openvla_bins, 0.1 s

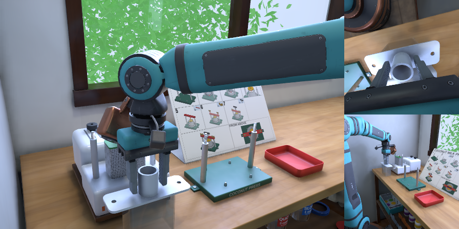R -48 140 578, -2 95 32, -87 14 -46, 56. Camera 1265, 2 -95 -32

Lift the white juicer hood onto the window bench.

128 124 126 128 128 128 129
